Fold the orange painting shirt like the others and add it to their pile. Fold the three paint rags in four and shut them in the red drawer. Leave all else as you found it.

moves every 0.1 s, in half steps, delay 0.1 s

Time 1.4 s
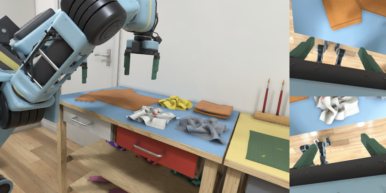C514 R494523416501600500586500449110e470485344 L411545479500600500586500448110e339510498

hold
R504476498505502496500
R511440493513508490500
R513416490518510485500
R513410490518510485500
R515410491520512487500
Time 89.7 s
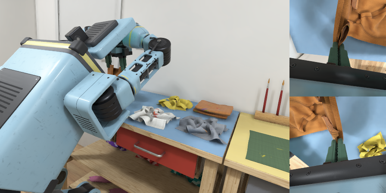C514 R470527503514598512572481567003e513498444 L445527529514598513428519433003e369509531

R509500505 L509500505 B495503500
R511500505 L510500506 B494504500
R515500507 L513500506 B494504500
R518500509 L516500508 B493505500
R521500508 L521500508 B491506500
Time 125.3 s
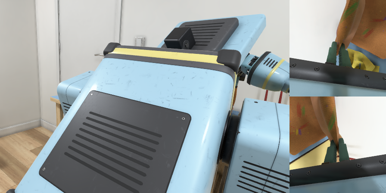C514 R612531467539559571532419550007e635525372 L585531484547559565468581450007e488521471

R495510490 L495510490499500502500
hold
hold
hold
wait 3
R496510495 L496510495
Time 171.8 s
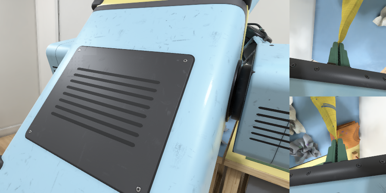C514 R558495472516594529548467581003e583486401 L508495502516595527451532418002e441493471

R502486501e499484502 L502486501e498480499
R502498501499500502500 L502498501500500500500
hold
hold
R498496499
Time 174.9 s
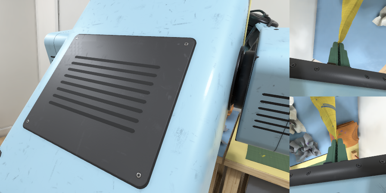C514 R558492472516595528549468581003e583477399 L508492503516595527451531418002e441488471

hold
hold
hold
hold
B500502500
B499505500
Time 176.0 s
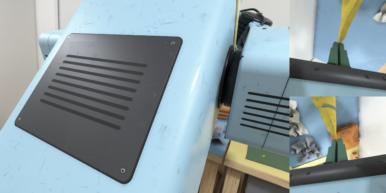C514 R553492474516595528549468581003e579476400 L503492504516595527451531418002e437488472

B495520500
B495523500
B494526500
B494528500
B494529500
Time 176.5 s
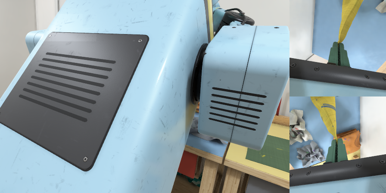C514 R541492478516595528549468581003e568476404 L491492508516595527451531418002e425488476

B493531500
L500500500 B492533500
B492535500
B492536500
B492537500
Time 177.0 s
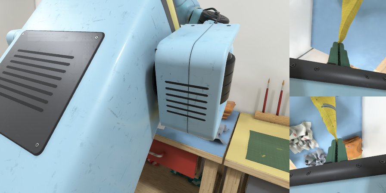C514 R523492484516595528549468581003e551476409 L473492514516595527451531418002e408488482

B492538500
B491538500
B491539500
B491540500
B491539500
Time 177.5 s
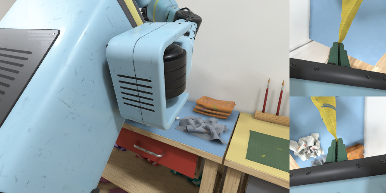C514 R503492491516595528549468581003e530476416 L452492521516595527451531418002e388488489

B491539500
B491539500
B491539500
B492538500
B492537500
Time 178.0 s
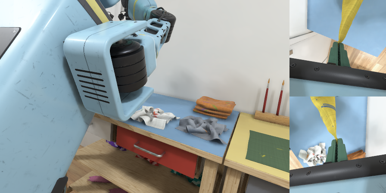C514 R482492498516595528549468581003e509476423 L431492528516595527451531418002e367488496

B492535500
B492534500
B493533500
B493532500
B493530500
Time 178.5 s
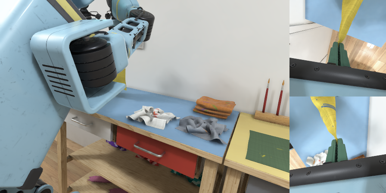C514 R463492504516595528549468581003e490476429 L413492534516595527451531418002e348488502

B494527500
R501500498 B494525500
B495523500
B495521500
B496518501
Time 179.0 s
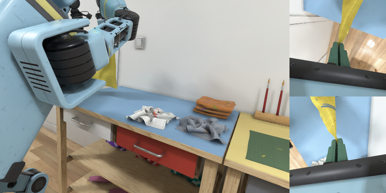C514 R450492508516595528549468581003e476476434 L399492539516595527451531418002e333488507

B497516500
B497513500
L502500501 B497510500
B498507500
B499505500
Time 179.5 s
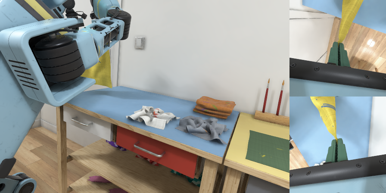C514 R442492511516595528549468581003e468476437 L392492541516595527451531418002e325488509

hold
hold
hold
hold
hold
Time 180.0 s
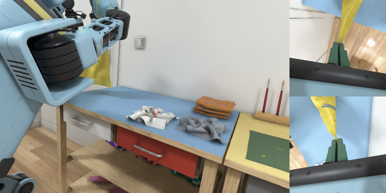C514 R442492511516595528549468581003e467476437 L391492541516595527451531418002e324488510

hold
R504506474499504502500e527494486 L509506485499504502500e499494502
R510512450496510502500e552486473 L517512468496510502500e498488496
R514512438495512504500e555484468 L521512461495512504500e496484495
R512514439494512506500e549484467 L520512463495512504500e498482496
R509516440492512505500e544484466 L520514463495512504500e501482494
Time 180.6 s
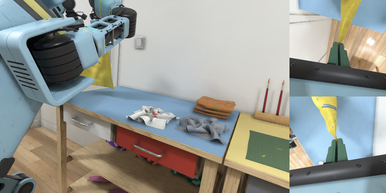C514 R443494503516595526554470579003e476474432 L394494536516596524446529421002e324486509

R509514440493510503500 L520512463495510504500e501482494
R511512441495510504500 L520512463495510504500e501482494
R512512439495512504500e538494469 L520512463496512502500e503482495
R511514441492512505500e535484463 L519512465496512502500e507490497
R511514441492512505500 L519514465495512504500e513498501
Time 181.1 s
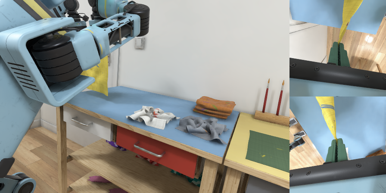C514 R446498486515597520563476574003e488472424 L400498526514597519437523426002e324481507

R511514441495512504500 L519514465495512504500e518498502
R511514441495510504500 L522514464495512504500
R511512441492510505500 L520512463493512503500
R511512441493512503500 L519512465495512504500
R508514441495512504500 L519514465495510504500
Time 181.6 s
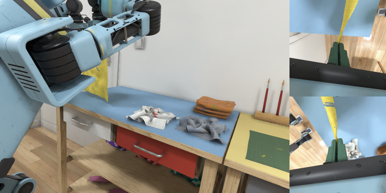C514 R449501470512598513571482568003e497471415 L405501516513598513429518432002e329481508

R509512444495510504500 L518512467495510504500
R507508466496506502500 L511508479
R502502489497502501500
hold
R500500500
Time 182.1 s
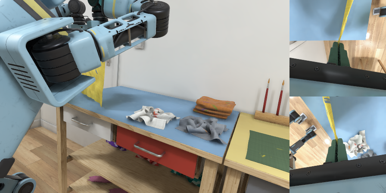C514 R451504459511599509576486563003e503473410 L409504509511599509424514437002e333481508

hold
hold
hold
hold
hold
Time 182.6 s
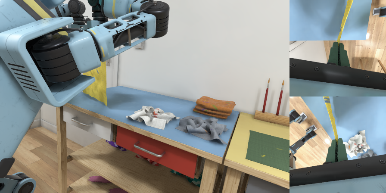C514 R450504459511599509576486563003e503473410 L409504509511599509424514437002e332482508

hold
hold
hold
R507512504496500502500 L506512506498502503500
R511524509495500504500 L511524509497502505500
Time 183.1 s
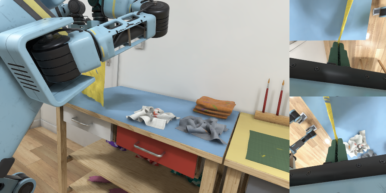C514 R450504459511599509576486563003e503473410 L409504510511599509424514437002e332482508

R514530511497500505500e511516497 L513532513496500507500e512498500
R514530511497500505500 L515528514497500505500e509490496
R518526513495500504500 L518522513497500505500e515496498
R523522516495500504500 L520522517497500505500e522500499
R524520517497500505500 L522522518497500505500e525508501
